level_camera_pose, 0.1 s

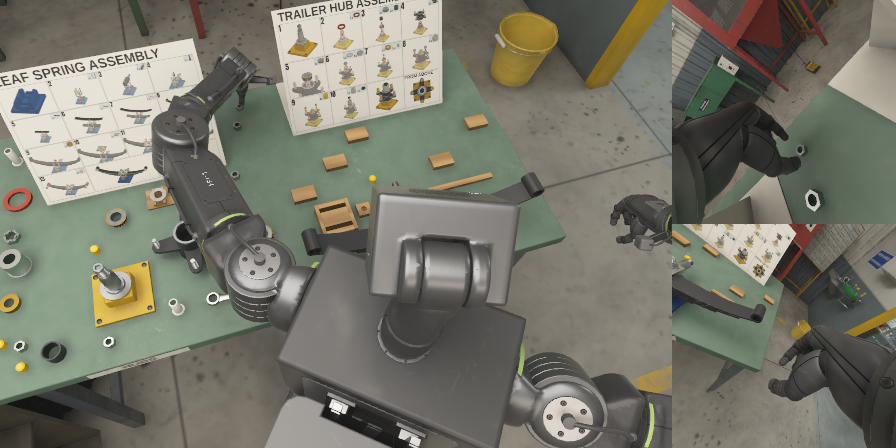R 538 757 415, 0 100 0, -5 0 100, 13, tips 13 22 104, 13 57 105, 6 37 62, -9 34 55, -18 33 50. L -217 933 885, -9 99 -4, 24 -1 -97, 16, tips 13 -19 105, 13 -59 106, 6 -37 62, -8 -34 55, -18 -33 50. Base. Camera 988, 3 88 48, 100 -3 0
R634689354500600500495500600013t500500500i500500500m500500500r500500500l500500500 L446733471491599496524499403016t500500500i500500500m500500500r500500500l500500500 B500500500

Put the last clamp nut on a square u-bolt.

Ri501500500m500500499 L444736474490599497527500404016m500500499r500500499
